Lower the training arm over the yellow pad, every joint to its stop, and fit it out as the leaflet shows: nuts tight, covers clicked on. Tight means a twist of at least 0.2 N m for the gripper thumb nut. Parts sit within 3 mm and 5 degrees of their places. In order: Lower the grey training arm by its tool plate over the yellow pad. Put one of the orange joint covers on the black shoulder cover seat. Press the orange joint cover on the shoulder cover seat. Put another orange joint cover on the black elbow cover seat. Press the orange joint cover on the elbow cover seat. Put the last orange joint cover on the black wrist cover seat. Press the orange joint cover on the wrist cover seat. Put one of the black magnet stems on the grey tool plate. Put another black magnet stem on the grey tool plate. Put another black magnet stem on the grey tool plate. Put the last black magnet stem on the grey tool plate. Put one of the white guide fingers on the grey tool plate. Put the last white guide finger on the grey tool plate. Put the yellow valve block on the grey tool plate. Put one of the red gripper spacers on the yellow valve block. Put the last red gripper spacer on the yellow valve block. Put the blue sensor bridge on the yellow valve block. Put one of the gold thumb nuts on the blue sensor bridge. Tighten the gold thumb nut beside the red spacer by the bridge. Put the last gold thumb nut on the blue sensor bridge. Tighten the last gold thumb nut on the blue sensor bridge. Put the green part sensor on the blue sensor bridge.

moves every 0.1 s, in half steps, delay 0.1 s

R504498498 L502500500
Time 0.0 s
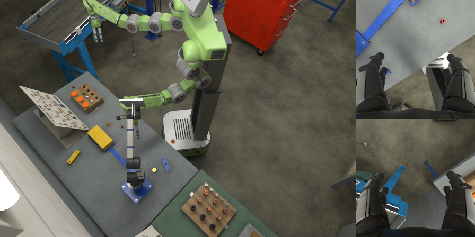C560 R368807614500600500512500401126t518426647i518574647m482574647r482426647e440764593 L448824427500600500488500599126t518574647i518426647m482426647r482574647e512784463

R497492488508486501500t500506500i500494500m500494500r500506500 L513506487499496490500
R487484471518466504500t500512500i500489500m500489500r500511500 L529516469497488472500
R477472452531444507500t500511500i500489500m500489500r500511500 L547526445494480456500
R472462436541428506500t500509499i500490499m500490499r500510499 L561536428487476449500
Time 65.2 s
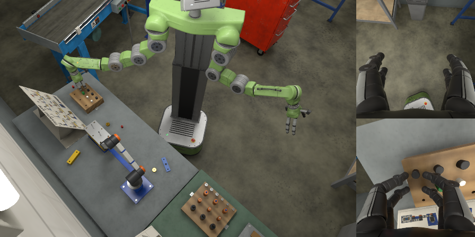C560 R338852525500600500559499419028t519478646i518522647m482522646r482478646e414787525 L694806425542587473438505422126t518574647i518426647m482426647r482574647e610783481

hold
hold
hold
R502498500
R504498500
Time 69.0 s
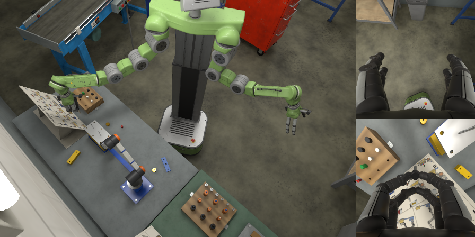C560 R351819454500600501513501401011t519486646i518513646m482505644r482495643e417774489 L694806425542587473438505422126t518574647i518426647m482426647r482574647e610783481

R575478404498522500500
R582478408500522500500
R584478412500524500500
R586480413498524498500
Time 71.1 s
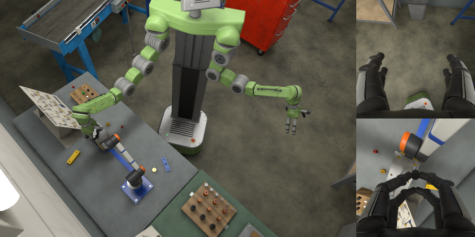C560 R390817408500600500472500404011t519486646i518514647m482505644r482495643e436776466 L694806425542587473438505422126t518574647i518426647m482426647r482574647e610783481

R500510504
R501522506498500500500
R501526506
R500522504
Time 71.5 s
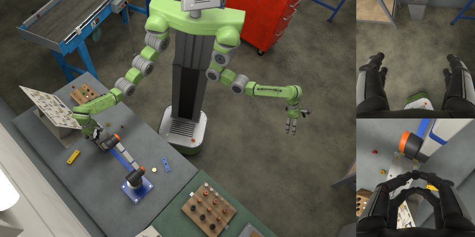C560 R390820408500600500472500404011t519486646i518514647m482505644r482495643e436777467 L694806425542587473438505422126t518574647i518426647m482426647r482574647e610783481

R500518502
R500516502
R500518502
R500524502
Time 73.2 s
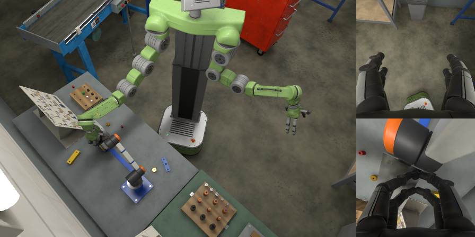C560 R390837408500600499472499404012t519486646i518514647m482505644r482494643e438783469 L694806425542587473438505422126t518574647i518426647m482426647r482574647e610783481

Rt500499500i500501500m500501500r500499500
R500498502t500499499i500501499m500502499r500498499
Rt500498500i500502500m500502500
Rt500492500i500507499m500511501r500490501
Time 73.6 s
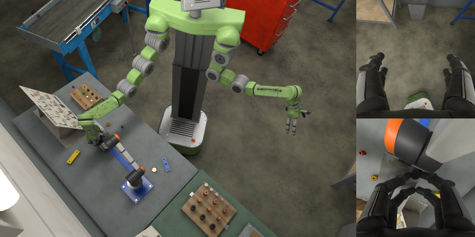C560 R390837408500600499472499404016t519484646i518516647m482507644r482492644e438783469 L694806425542587473438505422126t518574647i518426647m482426647r482574647e610783481

R500494502t500494500i500506499m500512502r500489502
R500472504500502500500t500497500m500511502r500490503
R499446508500506500500i500501500r500494502
R494432523500512500500r500496501
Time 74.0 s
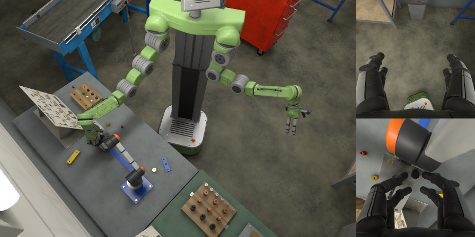C560 R390834408500600499471499404028t519478646i518522646m482518646r482482645e438783469 L694806425542587473438505422126t518574647i518426647m482426647r482574647e610783481

R488428539500516500500
R480432562500522498500m500501500
R473436579502524498500
R472448587502524498500
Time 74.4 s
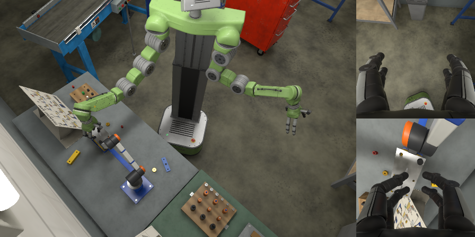C560 R387819416499600498460498408028t519478646i518522646m482521646r482478646e436782472 L694806425542587473438505422126t518574647i518426647m482426647r482574647e610783481

R472458587502522498500
R471464593502522498500
R466464604502526500500
R461470614504528500500
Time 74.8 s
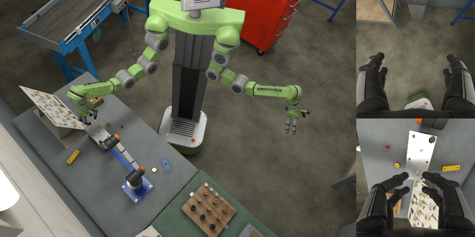C560 R381810434500600498445498416028t519478646i518522646m482522646r482478646e435776483 L694806425542587473438505422126t518574647i518426647m482426647r482574647e610783481

R459478620504528498500
R459490620502528498500
R459502620502530498500
R461514620502530500500
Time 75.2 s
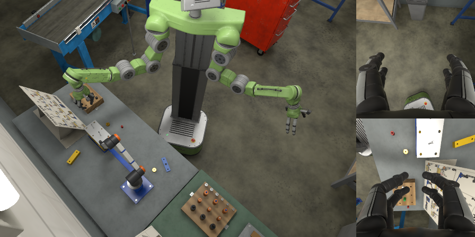C560 R372805459499600499429499430028t519478646i518522646m482522646r482478646e434771496 L694806425542587473438505422126t518574647i518426647m482426647r482574647e610783481

R461524618502528500500
R463536614502528500500
R462544610502528500500
R464552608502528500500
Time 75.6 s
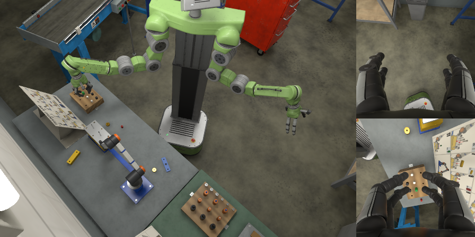C560 R364810484500600499415499447028t519478646i518522646m482522646r482478646e432775508 L694806425542587473438505422126t518574647i518426647m482426647r482574647e610783481

R466556606502528500500
R467562602502528500500
R469568597500528502500
R472574589500526502500
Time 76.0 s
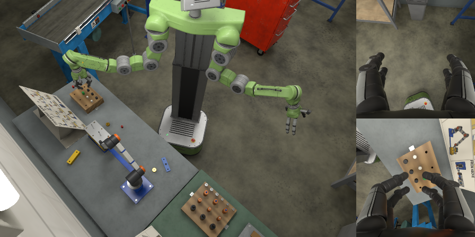C560 R356822506501600500406501466028t519478646i518522646m482522646r482478646e427785517 L694806425542587473438505422126t518574647i518426647m482426647r482574647e610783481

R477576573500524502500
R483576552500522502500
R491574529502518502500
R497566514502512502500
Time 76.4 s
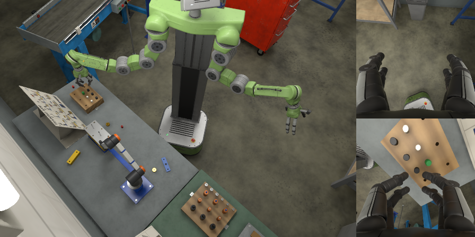C560 R351837521501600499402501482028t519478646i518522646m482522646r482478646e425793524 L694806425542587473438505422126t518574647i518426647m482426647r482574647e610783481

R498554504
R500540500
R502522500
R502510500
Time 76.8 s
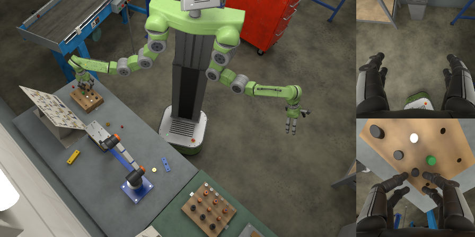C560 R350850524501600500401501489028t519478646i518522646m482522646r482478646e426797525 L694806425542587473438505422126t518574647i518426647m482426647r482574647e610783481

hold
hold
hold
hold
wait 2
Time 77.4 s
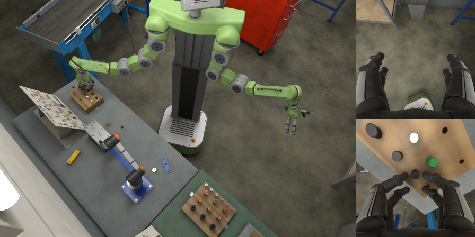C560 R350852524500600500401500489028t519478646i518522646m482522646r482478646e426798524 L694806425542587473438505422126t518574647i518426647m482426647r482574647e610783481

R502498500
hold
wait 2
R502502502t500505500i500495500m500496500r500504500
R502504502498500500500
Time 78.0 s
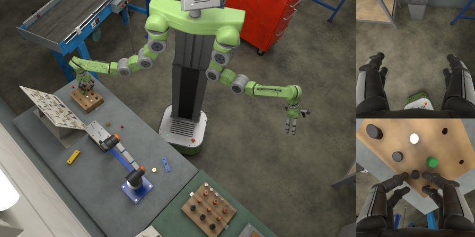C560 R350852524500600500401500489027t519478646i518522646m482521646r482478646e426798524 L694806425542587473438505422126t518574647i518426647m482426647r482574647e610783481

Rt500505500i500495500r500504500
Rt500505500i500495500m500496500r500504500
Rt500504500i500495500m500496500r500504500
Rt500502500i500498500m500496500r500504500
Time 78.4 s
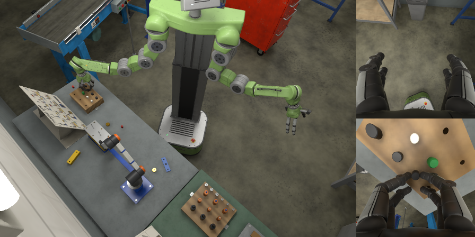C560 R350853524500600500401500489015t519485647i518516647m482517646r482483646e427798525 L694806425542587473438505422126t518574647i518426647m482426647r482574647e610783481

Rt500499500i500500499m500496501r500505501
Rm500496500r500505500
Rt500501500i500498500m500498500r500502500
R500498502t500509497i500489497m500492496r500509496
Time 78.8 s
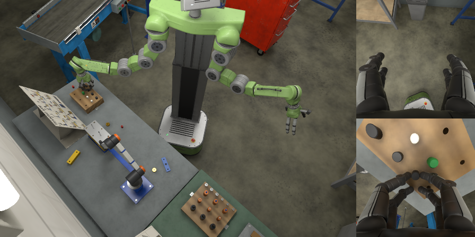C560 R350853524500600500401500489016t519484647i518516646m482513647r482488647e427798525 L694806425542587473438505422126t518574647i518426647m482426647r482574647e610783481

R500490502t500515494i500479491m500483491r500517491
R500480502t500519491i500473486m500478488r500522487
R502458500r500517490
R502440500t500519491i500474487r500517490
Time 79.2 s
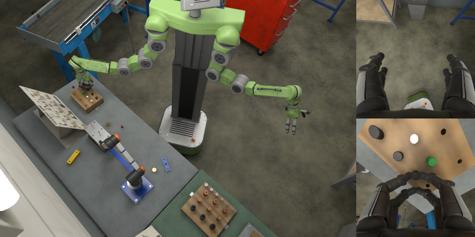C560 R350850524500600499401500489011t519487646i518514646m482506643r482495643e426798525 L694806425542587473438505422126t518574647i518426647m482426647r482574647e610783481

R502428500r500517491
R504426498
R510428483500498500500
R519432466500496500500
